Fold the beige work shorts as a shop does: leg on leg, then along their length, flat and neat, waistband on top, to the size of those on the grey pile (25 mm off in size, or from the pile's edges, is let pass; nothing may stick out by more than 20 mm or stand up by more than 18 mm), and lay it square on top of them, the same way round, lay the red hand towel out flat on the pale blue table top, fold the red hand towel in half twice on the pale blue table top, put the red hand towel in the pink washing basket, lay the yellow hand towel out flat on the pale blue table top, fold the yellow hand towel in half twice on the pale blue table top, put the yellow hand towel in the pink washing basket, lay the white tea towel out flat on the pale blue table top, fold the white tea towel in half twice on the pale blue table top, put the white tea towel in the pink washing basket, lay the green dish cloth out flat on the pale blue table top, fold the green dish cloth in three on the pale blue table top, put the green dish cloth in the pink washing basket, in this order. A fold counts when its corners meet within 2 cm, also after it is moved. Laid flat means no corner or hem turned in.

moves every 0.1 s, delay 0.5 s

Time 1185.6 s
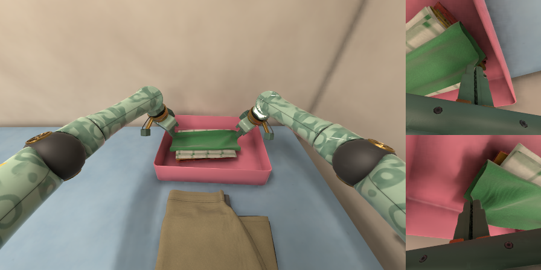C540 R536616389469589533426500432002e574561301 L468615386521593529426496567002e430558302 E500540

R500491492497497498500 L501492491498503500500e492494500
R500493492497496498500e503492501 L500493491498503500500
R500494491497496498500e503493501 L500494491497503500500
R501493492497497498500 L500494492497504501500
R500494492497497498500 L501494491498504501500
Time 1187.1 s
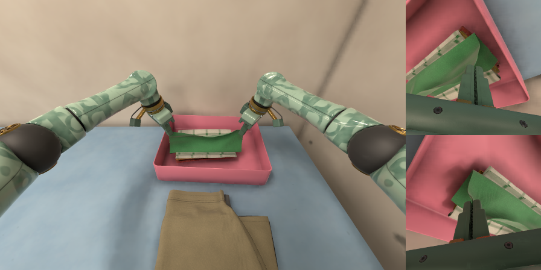C540 R536605377475595517438497422002e578554301 L468605374522596516436502577002e421554302 E500540

R502501502501503501500 L498501501500496499500
R502502502501504501500 L498502502500496499500
R502502502500504501500 L498502503500496500500
R501503503501503502500 L499503503500497500500
R500504504502503502500 L499503504501497500500
R501504504502503502500 L499504505501497500500
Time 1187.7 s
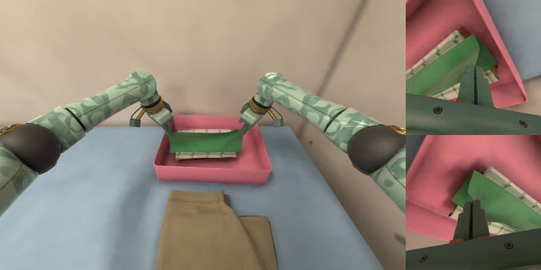C540 R536606378474595518436497423002e578555301 L468606375522596517433502575002e421554302 E500540

R501504505501504502500 L499504505501497500500
R501505505501504502500 L500504505501497500500
R500506505502503502500 L500505505502497499500
R500507505502503502500 L500506505502497499500
R500508505502503502500 L499507506502497500500
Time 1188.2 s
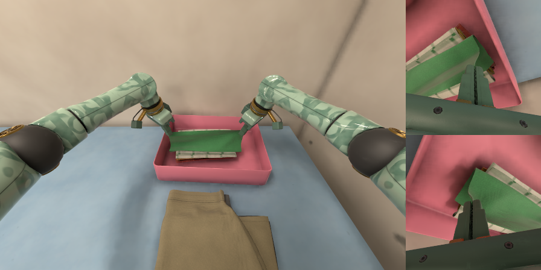C540 R537607380472594521432496427002e578556301 L467607377522596519429502570001e422555302 E500540

R500508506502503502500 L500508506502497500500
R500508506502503502500 L500509506502497500500
R500508505502503502500 L500509505502498500500
R499509504502502502500 L500509504502498500500
R499509504 L501509504
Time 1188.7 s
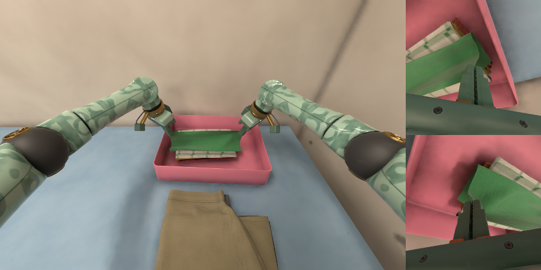C540 R536611383470592525428495431002e577558301 L468610380522595522425502567001e425556302 E500540

R500509504501501501500 L500509504
R500509503502501501500 L501509504
R500509503 L501509503501500500500
R500508502501501500500 L501507502
R499506501501501500500 L500504502501499500500
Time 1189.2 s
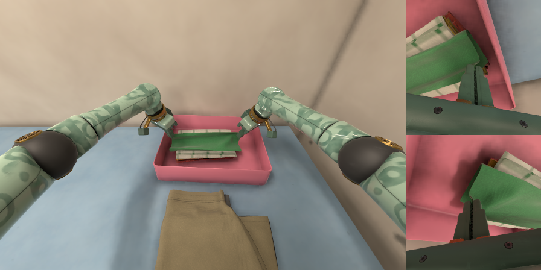C540 R536616386468590529425494434002e574561301 L468616383521594526423500564001e428559302 E500540

L500502501
hold
hold
hold
hold
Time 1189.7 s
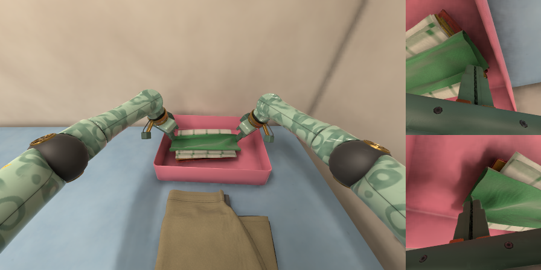C540 R536621388467589532424495435002e572563301 L468620385521594527423499563001e432560302 E500540

hold
R500498500
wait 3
R501501500500500501511 L498499501500500500512
R503502502500501501518 L496500503501500500519
R504501503 L496500504
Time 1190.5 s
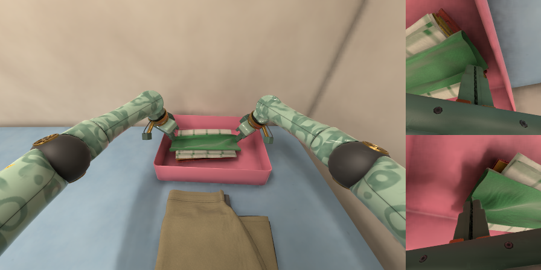C540 R536621388467589532424496435002e572563301 L468621385521594528422499563001e432560302 E500540

R504499504500500500506 L495500503500500500506
R504499503 L496499502
R503500502 L497499502
hold
R501499500 L499499500
hold
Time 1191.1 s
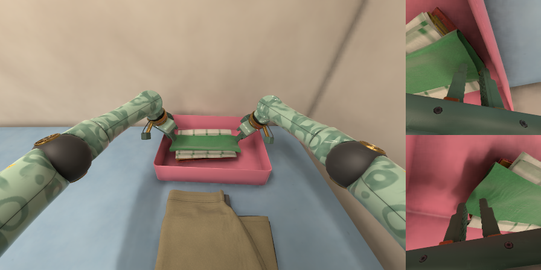C540 R537621389467589532424495436026e570563301 L467621387521594528422499563027e434560302 E500540

hold
hold
R500495499501497499500 L500494499501503501500
R500489499502494497500 L501489499502507502500
R500485499503490496500 L503486499502511503500
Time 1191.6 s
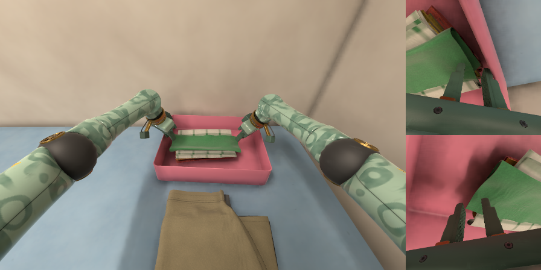C540 R539621390467589532424495436026e568562302 L466621387521594528422499563026e436559303 E500540

R499485498504487495500 L504485498503514504500
R498487498505485495500 L504487498503515505500
R498489498505485495500 L503489498503516506500
R498491498505485495500 L504490498503516506500
R498492498504486494500 L504490498503515505500
R497493498504486494500 L503491498503515505500
